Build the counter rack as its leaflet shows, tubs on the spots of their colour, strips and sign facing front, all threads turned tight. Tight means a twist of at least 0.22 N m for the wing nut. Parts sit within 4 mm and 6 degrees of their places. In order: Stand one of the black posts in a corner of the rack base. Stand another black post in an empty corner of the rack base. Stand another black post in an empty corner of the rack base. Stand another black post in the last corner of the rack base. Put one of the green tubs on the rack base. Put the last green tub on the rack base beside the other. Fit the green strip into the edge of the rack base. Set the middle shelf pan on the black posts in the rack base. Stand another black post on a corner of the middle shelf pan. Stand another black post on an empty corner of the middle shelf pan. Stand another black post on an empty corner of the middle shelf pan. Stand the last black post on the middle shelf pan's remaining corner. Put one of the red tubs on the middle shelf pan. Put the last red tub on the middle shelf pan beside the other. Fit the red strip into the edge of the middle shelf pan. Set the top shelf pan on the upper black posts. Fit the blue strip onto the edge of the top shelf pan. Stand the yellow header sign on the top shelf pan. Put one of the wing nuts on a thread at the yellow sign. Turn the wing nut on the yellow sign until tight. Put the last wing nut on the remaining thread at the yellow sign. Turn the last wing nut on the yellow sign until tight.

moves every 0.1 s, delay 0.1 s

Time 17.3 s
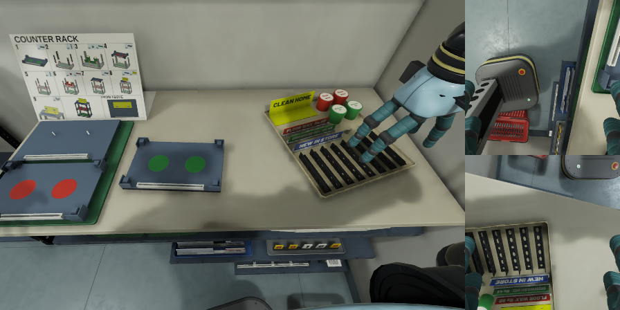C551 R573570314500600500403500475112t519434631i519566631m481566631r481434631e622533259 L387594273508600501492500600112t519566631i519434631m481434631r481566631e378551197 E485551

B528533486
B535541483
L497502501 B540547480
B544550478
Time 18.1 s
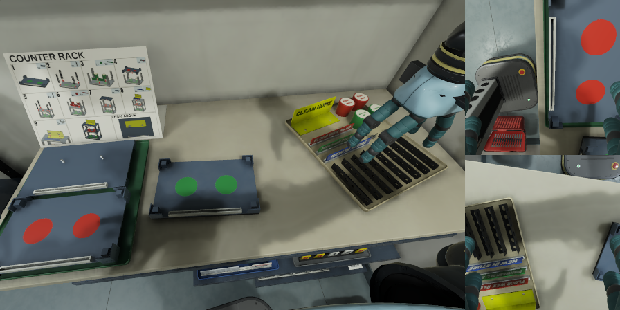C551 R573570314500600500403500475112t519434631i519566631m481566631r481434631e621533260 L387594273509600501492500600112t519566631i519434631m481434631r481566631e376551199 E485551

B529535485
B522526489
B514516493
hold
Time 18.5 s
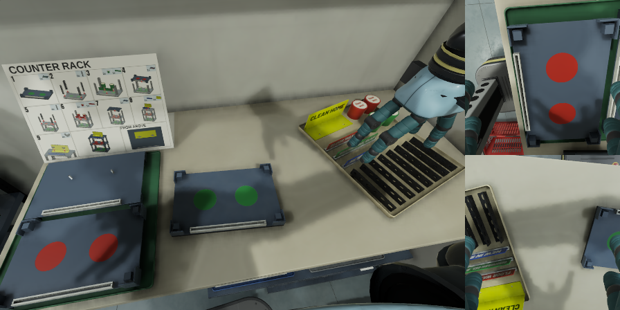C551 R574570314501600500403501475112t519434631i519566631m481566631r481434631e625532258 L388595272509600501492500600112t519566631i519434631m481434631r481566631e380551196 E485551

hold
hold
hold
hold
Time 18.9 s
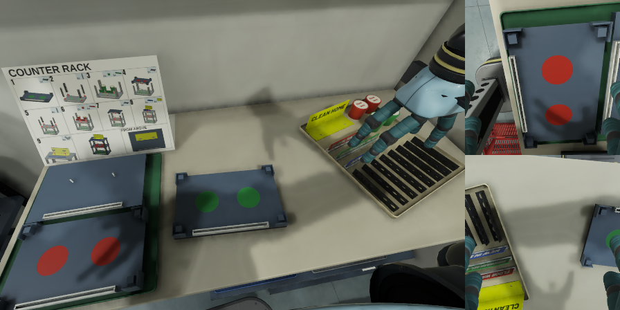C551 R574570314500600500403500475112t519434631i519566631m481566631r481434631e623532259 L387594273508600501492500600112t519566631i519434631m481434631r481566631e378551197 E485551

hold
hold
hold
hold
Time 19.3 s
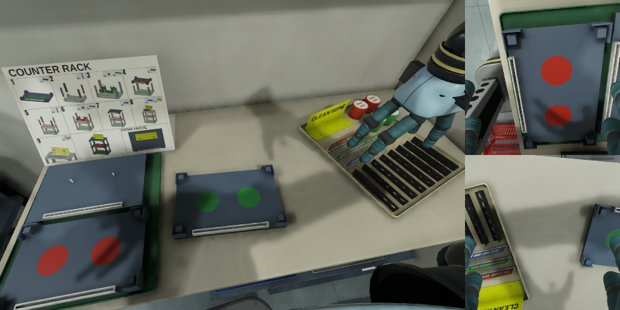C551 R573570314500600500403500475112t519434631i519566631m481566631r481434631e623533259 L387595273509600501492500600112t519566631i519434631m481434631r481566631e379551197 E485551

hold
R501500500500499500500
R501499502500496501500
R503499503501492502500
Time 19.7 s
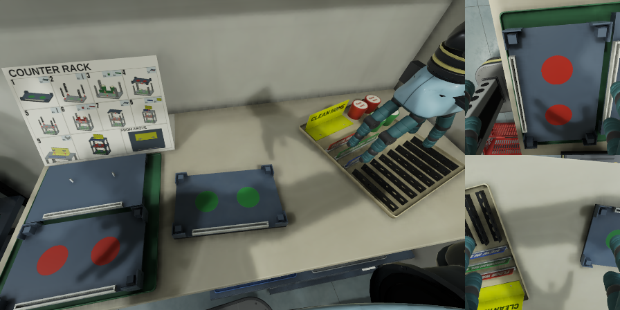C551 R573570314500600500403500474112t519434631i519566631m481566631r481434631e623533259 L387594273509600501492500600112t519566631i519434631m481434631r481566631e378551197 E485551

R505498505502488503500
R507498508503483503500
R510497510503478504500
R512497513504474504500
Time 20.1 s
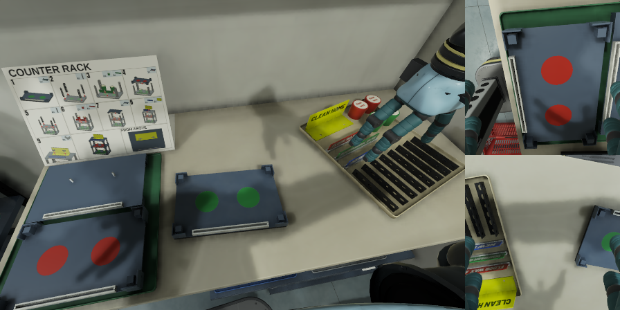C551 R574570316498600501407498464112t519434631i519566631m481566631r481434631e623533258 L387594273509600501492500600112t519566631i519434631m481434631r481566631e378551197 E485551

R514496515506469505500
R517496517508465505500
R520496518509462504500e502506494
R523496519511459504500e502507494
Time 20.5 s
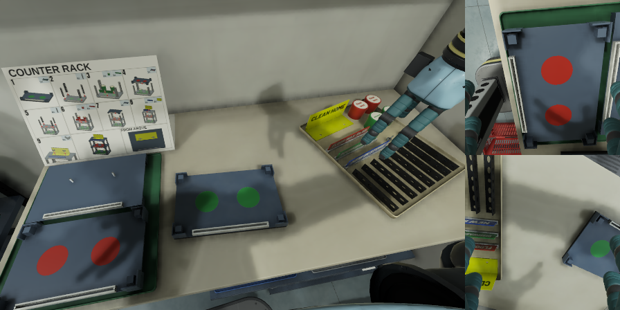C551 R578569321492600504422496438112t519434631i519566631m481566631r481434631e624534257 L387594273509600501492500600112t519566631i519434631m481434631r481566631e378551197 E485551

R526497520513456503500e502508494
R529497521515453502500e503510492
R532498521517450500500e502508493
R535499521519449498500e502509493
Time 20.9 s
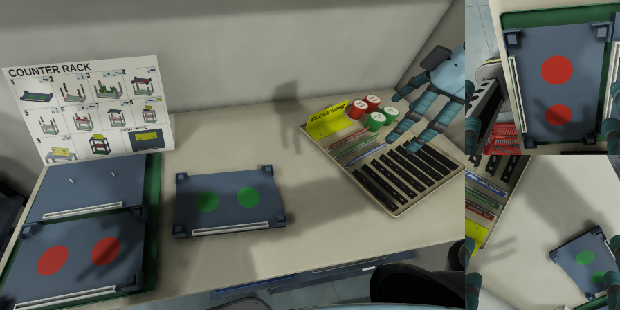C551 R585568327484598510457502410112t519434631i519566631m481566631r481434631e624536255 L387594273509600501492500600112t519566631i519434631m481434631r481566631e378551197 E485551

R538501520521448497500e502509491
R541502519523447495500e502510491
R543504518524447493500e502511492
R545506516525448491500e502512491
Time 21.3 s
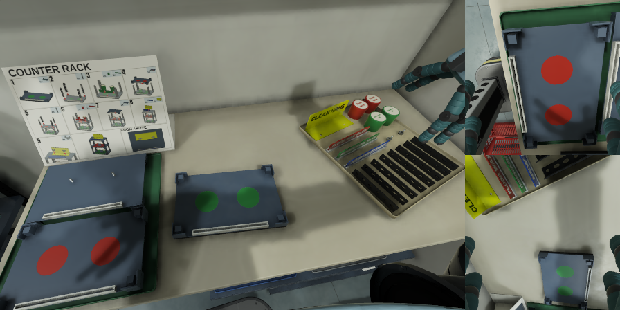C551 R596568334477595519510522403112t519434631i519566631m481566631r481434631e625539253 L387594273509600501492500600112t519566631i519434631m481434631r481566631e378551197 E485551

R545508514525449488500e502513492
R546510512525450486500e502514493
R545512510525451485500e501512492
R544514508524453483500e501512493
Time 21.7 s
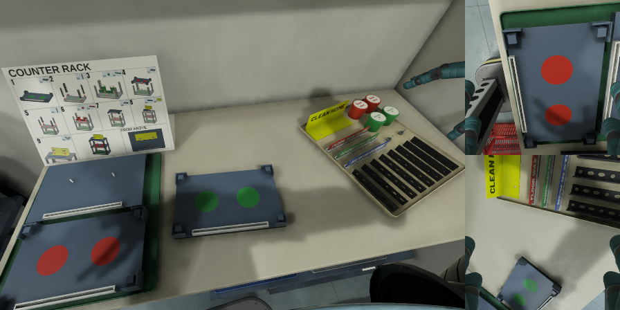C551 R611571340473591531565541436112t519434631i519566631m481566631r481434631e626544250 L387595273509600501492500600112t519566631i519434631m481434631r481566631e378551197 E485551

R543516506523455482500e501513494
R541516504522458482500e501514495
R539517503521460482500e501513496
R536517502519463482500e500511495
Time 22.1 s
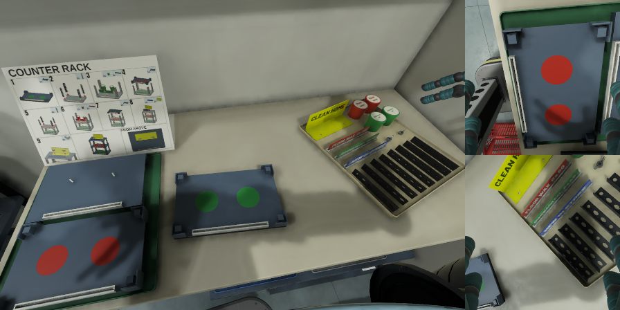C551 R622575342472588538590538478112t519434631i519566631m481566631r481434631e626547249 L387594273509600501492500600112t519566631i519434631m481434631r481566631e378551197 E485551

R533517501518467482500e501511496
R529517500515470483500e500511497 Le500502501
R525516499513474484500e499510498
R522513498511477486500e499509497
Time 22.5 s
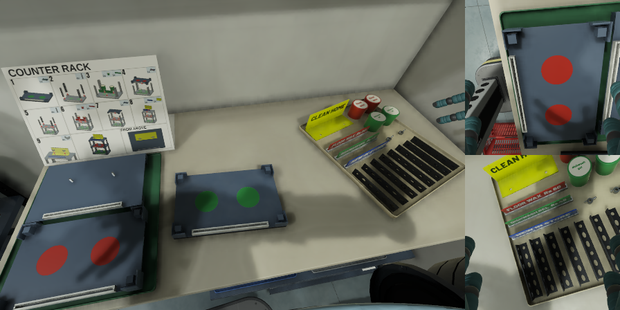C551 R633580343472585544596521520112t519434631i519566631m481566631r481434631e626550248 L387594273508600501492500600112t519566631i519434631m481434631r481566631e378551197 E485551

R518511498510481488500e500507499
R515510498508485490500
R511507498506489492500
R507505498504493495500
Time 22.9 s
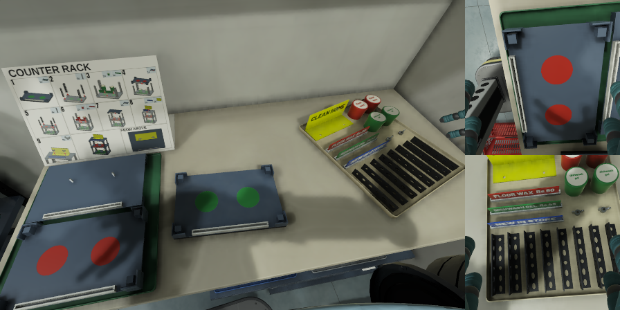C551 R639584343473584547590505542112t519434631i519566631m481566631r481434631e626553248 L387594273508600501492500600112t519566631i519434631m481434631r481566631e378550197 E485551

R503502499502496497500
hold
hold
hold
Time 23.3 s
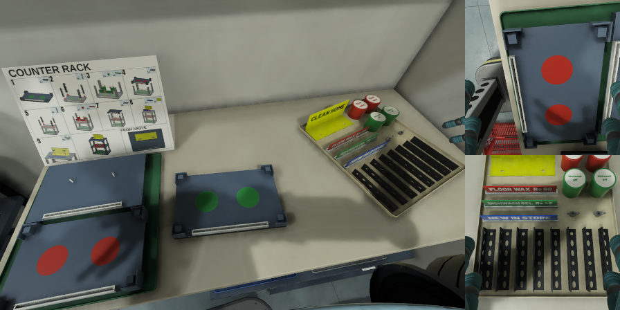C551 R641586343474584548588500548112t519434631i519566631m481566631r481434631e626553247 L387594273508600501492500600112t519566631i519434631m481434631r481566631e378550197 E485551

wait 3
R499499498
hold
hold
R500499498
hold
hold
E491498
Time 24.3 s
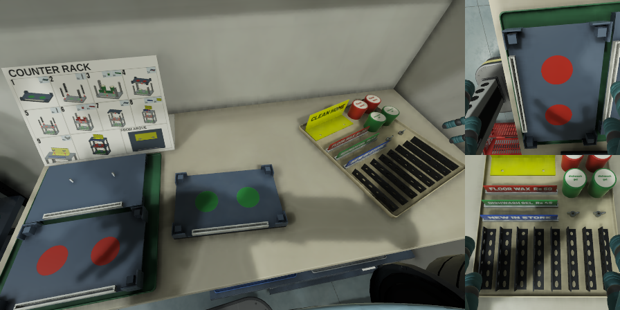C551 R641585342474584548588500548112t519434631i519566631m481566631r481434631e626553247 L387594273508600501492500600112t519566631i519434631m481434631r481566631e378550197 E485551

E468493
E438487
E415482
E413481
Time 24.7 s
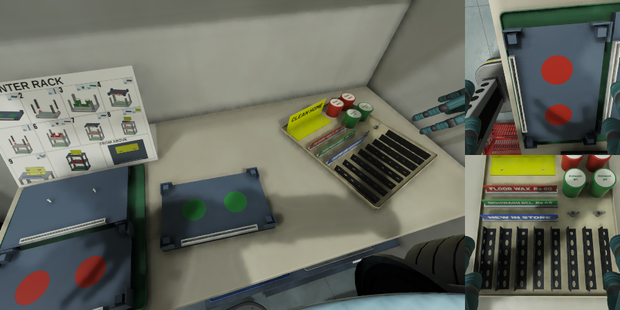C549 R624586361467584544580500560112t519434631i519566631m481566631r481434631e622554264 L382595256508600502478500597112t519566631i519434631m481434631r481566631e384551179 E477549

E434486
hold
hold
hold
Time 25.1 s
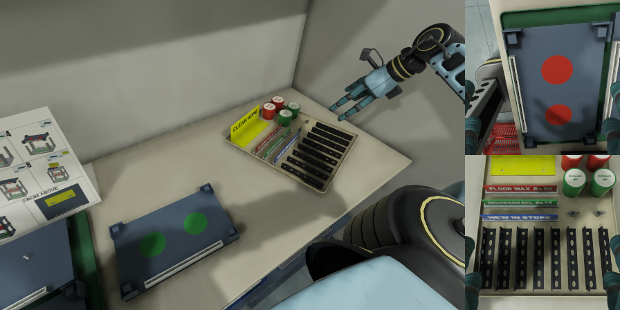C546 R583587388457584533561500579112t519434631i519566631m481566631r481434631e608555295 L380596222507600504452500588112t519566631i519434631m481434631r481566631e402552149 E461546

hold
R500499499
hold
Rt500502500i500498500m500498500r500502500
R499500498t500512500i500488500m500488500r500512500
R498501497
R496503495501500501500t500511500i500489500m500489500r500511500
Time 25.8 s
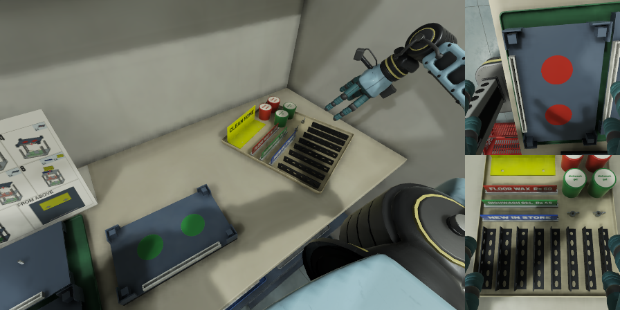C546 R583587389457584533560500580108t519438632i519562632m481562632r481438632e608555295 L380596221507600504452500588112t519566631i519434631m481434631r481566631e402552148 E461546

R495505494501500502500t500511499i500490499m500490499r500510499
R493508491502500503500t500511500i500489500m500489500r500511500 L500500499
R490511489503500504500t500511500i500489500m500489500r500511500
R488514486503500504500t500512500i500488500m500488500r500512500
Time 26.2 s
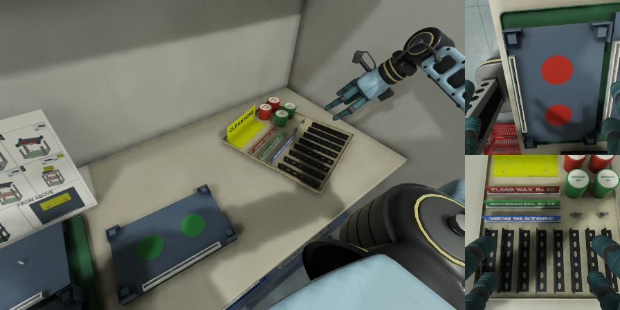C546 R581589387455583534560500580079t519454631i519548631m481548631r481452631e609556293 L380596221507600504452500588112t519566631i519434631m481434631r481566631e403552148 E461546

R485517484504500505500t500512500i500489500m500489500r500511500
R483519482504500506500t500512500i500489500m500489500r500511500e505513477
R480522480505500507500t500512500i500488500m500488500r500512500
R478524478505500508500t500512500i500488500m500488500r500512500
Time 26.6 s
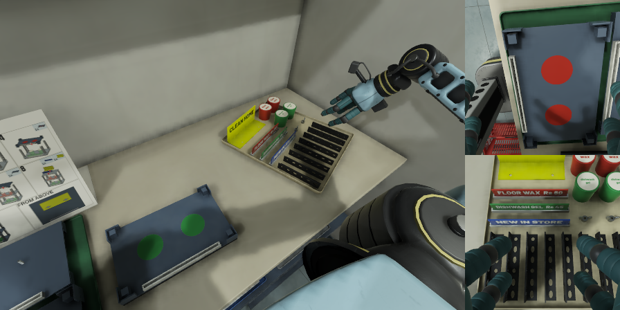C546 R577594383452579537560499580051t519468631i519536631m481536631r481464631e610558287 L380596221507600504452500588112t519566631i519434631m481434631r481566631e402552148 E461546

R477526477506500508500t500512500i500487500m500487500r500513500
R477526476506500508500t500506500i500487500m500487500r500513500
R477526476506500508500t500506500i500494500m500494500r500506500
R477526477505499508500i500494500m500494500r500506500
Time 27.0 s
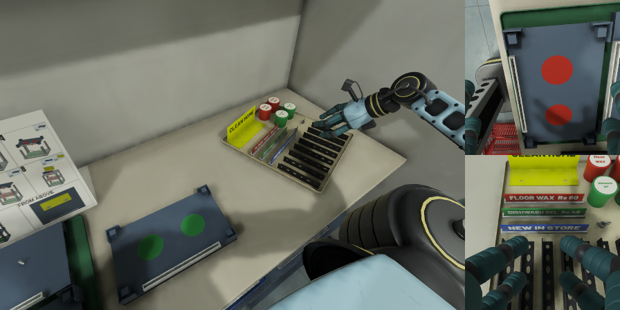C546 R569602376445572542561499579022t519482631i519520632m481519632r481481632e612564276 L380596221507600504452500588112t519566631i519434631m481434631r481566631e402552148 E461546

R477526477505499508500t500504499i500495498m500495498r500505498
R478525478505500507500t500501500i500498500m500498500r500502500
R480523480505500507500i500499500m500499500r500501500e496518479
R482520482504500506500
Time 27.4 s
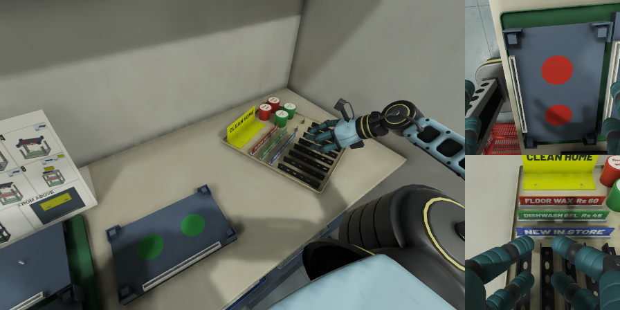C546 R563609370440566546561500580014t519486631i519515631m481515631r481485631e611567271 L380596221507600504452500588112t519566631i519434631m481434631r481566631e403552148 E461546

R484517484504500506500e497511483
R486514487503500505500e498505489
R489512489503500504500e500498491
R492509492e501496494
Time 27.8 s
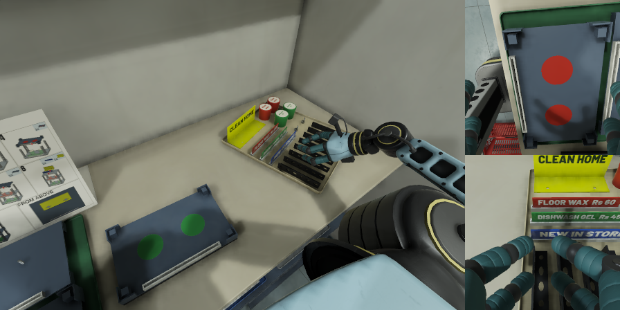C546 R557615365436560549561500579014t519485631i519516631m481515631r481485631e610570265 L380596221507600504452500588112t519566631i519434631m481434631r481566631e403552148 E461546

R495507494e501496497
R497504496e501496499
R499503497500500501500e501496500
Re500499500
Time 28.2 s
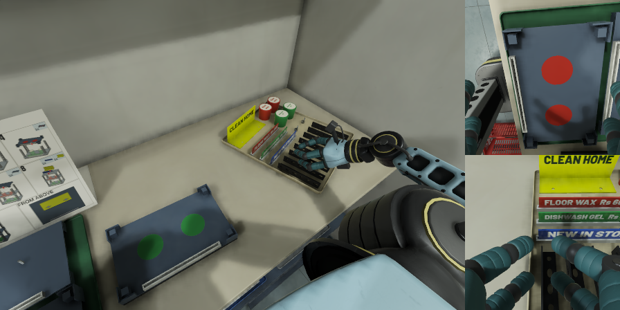C546 R555617363435558550561500579014t519485631i519516631m481515631r481485631e611569264 L380596221507600504452500588112t519566631i519434631m481434631r481566631e403552148 E461546

hold
hold
hold
hold
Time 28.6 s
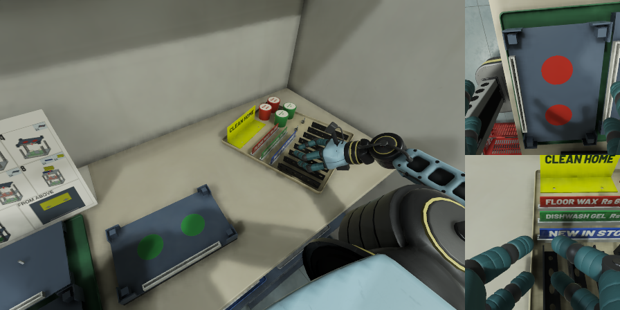C546 R555618363435557550561500579014t519485631i519516631m481515631r481485631e611569264 L380596221507600504452500588112t519566631i519434631m481434631r481566631e403552148 E461546

R500499500
hold
R500500500
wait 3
R500502500
R501506500
R501513501
R501520501
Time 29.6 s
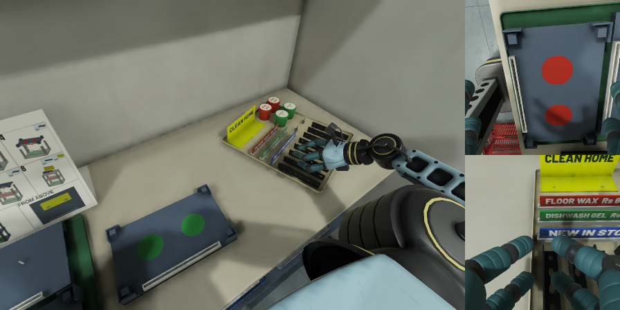C546 R555619363435557550561500579014t519485631i519516631m481515631r481485631e610569264 L380596221507600504452500588112t519566631i519434631m481434631r481566631e403552148 E461546

R501528501
R501533501
R502533500
R501530500
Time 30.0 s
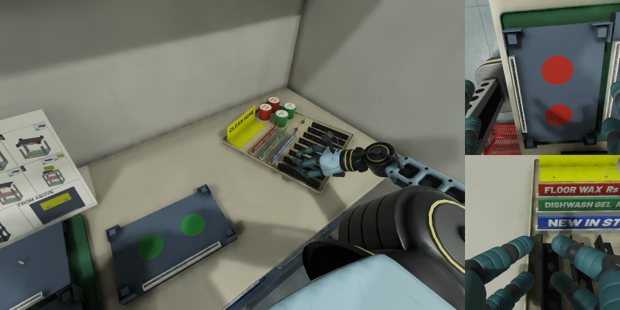C546 R555627364435557550561500579014t519485631i519516631m481515631r481485631e610572266 L380596221507600504452500588112t519566631i519434631m481434631r481566631e403552148 E461546

R501523500
R501517500
hold
R501505499
